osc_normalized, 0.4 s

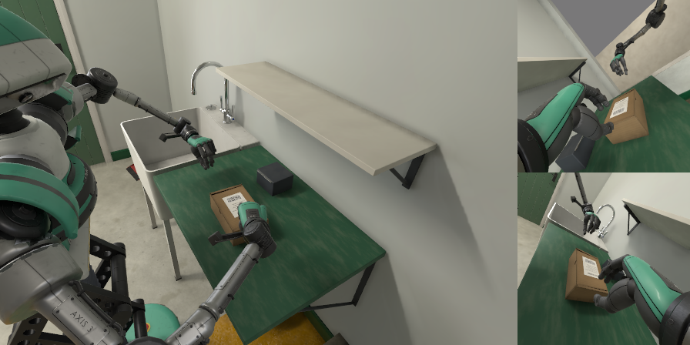R 470 -79 165, 11 41 -91, 25 87 42, 31, tips 15 24 124, 24 70 126, 6 70 125, -10 40 66, -21 39 60. L 455 271 153, 19 -64 -75, -21 72 -67, 31, tips 14 -24 125, 24 -70 126, 6 -70 125, -10 -40 66, -21 -39 59. Base. Camera 234 -644 807, 35 72 -59, 91 -41 5

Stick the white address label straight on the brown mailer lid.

done
